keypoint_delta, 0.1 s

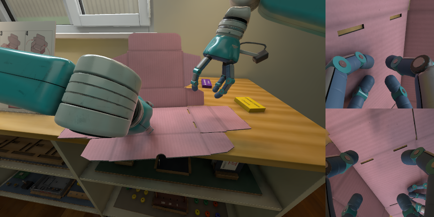R 124 126 324, -24 97 -7, -86 -25 -45, 69, tips 0 -41 123, 41 0 123, 0 41 123, -41 0 123. L -64 200 277, -1 66 75, -72 -52 46, 24, tips 0 19 123, 18 0 123, 0 -19 123, -18 0 123. Base. Head 0 31. Camera 223, 0 51 86, 100 0 0

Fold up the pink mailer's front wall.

R459512497531493525548522491t500500500i501500500r500500500 L499512499475488513522522481t500500500i536500504m500467504r500500500 B500500500 E501500
